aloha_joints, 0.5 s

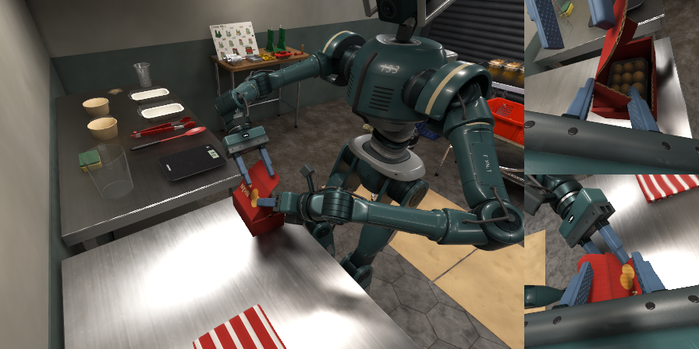R joints 74 16 -68 74 -78 65 -40, 526 80 164, -5 74 -67, 100 1 -6, 55. L joints 44 52 -54 101 -80 38 -85, 517 114 89, 37 -80 -47, -81 -2 -59, 44. Torso joints 460. Base. Camera 781 604 606, -36 -71 -60, -89 45 0
[0.763, 0.901, -0.945, 1.767, -1.388, 0.672, -1.490, 0.40, 1.287, 0.283, -1.185, 1.292, -1.354, 1.143, -0.702, 0.50, 0.460, 0.000, 0.000, 0.000]

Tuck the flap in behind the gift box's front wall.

[0.764, 0.900, -0.946, 1.764, -1.388, 0.674, -1.487, 0.38, 1.205, 0.373, -1.202, 1.402, -1.383, 1.090, -0.716, 0.39, 0.460, 0.000, 0.000, 0.000]
